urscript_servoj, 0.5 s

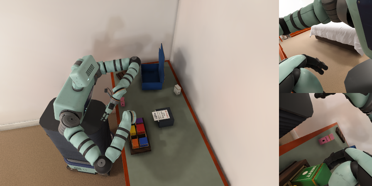R joints 82 57 -53 120 122 -75 -22, 440 -41 874, 21 10 -97, -41 91 0, 37, tips 13 13 104, 20 63 105, 6 62 105. L joints 105 46 -73 131 124 -50 35, 261 -55 912, -50 -2 -87, -4 100 0, 70, tips 13 2 104, 20 -80 106, 5 -80 106. Torso joints 127. Base. Camera 609 -734 1956, -10 65 -75, 99 15 0
servoj([1.4300, 1.0029, -0.9225, 2.0880, 2.1261, -1.3114, -0.3812]) # right
rq_move(138) # right
set_thumb([0.013, 0.013, 0.104]) # right
set_index([0.020, 0.063, 0.105]) # right
set_middle([0.006, 0.062, 0.105]) # right
servoj([1.8273, 0.8115, -1.2778, 2.2791, 2.1572, -0.8780, 0.6113]) # left
rq_move(33) # left
set_thumb([0.013, 0.002, 0.104]) # left
set_index([0.020, -0.080, 0.106]) # left
set_middle([0.005, -0.080, 0.106]) # left
set_torso([0.127])
set_base([0.000, 0.000, 0.0000])

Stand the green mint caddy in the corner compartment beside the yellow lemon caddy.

servoj([1.4184, 0.9995, -0.9262, 2.0888, 2.1109, -1.3058, -0.3862]) # right
rq_move(184) # right
set_thumb([0.014, 0.035, 0.099]) # right
set_index([0.019, 0.053, 0.103]) # right
set_middle([0.005, 0.053, 0.102]) # right
set_index([0.020, -0.081, 0.106]) # left
set_middle([0.005, -0.081, 0.106]) # left
set_base([0.000, 0.000, 0.0001])
